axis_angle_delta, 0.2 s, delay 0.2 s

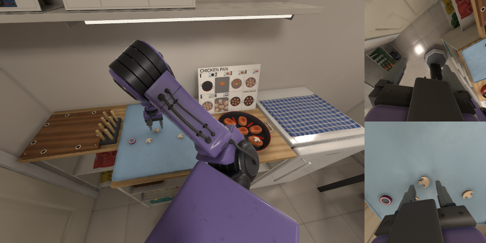R 487 -343 48, -1 0 -100, -67 -74 0, 54. L 492 320 405, 0 0 -100, 0 -100 0, 94. Base. Head -54 49. Camera 96 -64 612, 39 -54 -75, -81 -58 0

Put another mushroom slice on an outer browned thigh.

right position: 0.2 0.0 -0.9; rotation: -0.08 -0.99 0.15 0.1
left position: 0.0 0.0 0.0
base: 0.0 0.0 0.0
